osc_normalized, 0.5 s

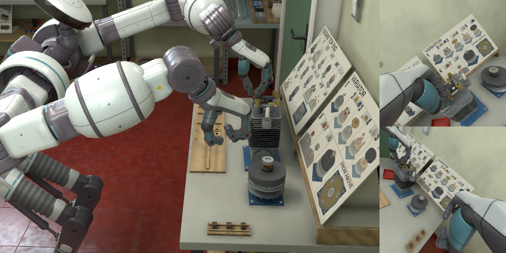R 718 -525 287, 0 0 -100, 94 34 0, 9, tips 24 37 133, 26 79 135, 9 54 93. L 813 -113 241, 5 0 -100, -99 14 -5, 1, tips 25 -48 152, 34 -69 154, 8 -69 153. Base. Camera 686 -1513 896, -5 87 -49, 100 5 -1

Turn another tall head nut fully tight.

[0.000, 0.000, 0.000, 0.000, 0.000, 0.000, 0.85, 0.000, 0.000, 0.000, 0.000, 0.000, 0.000, 0.000, 0.000, 0.000, 0.006, 0.004, 0.000, 0.008, -0.005, -0.560, 1.00, -0.011, 0.004, -0.001, 0.000, 0.000, 0.000, 0.000, 0.000, 0.000, 0.000, 0.000, 0.000]
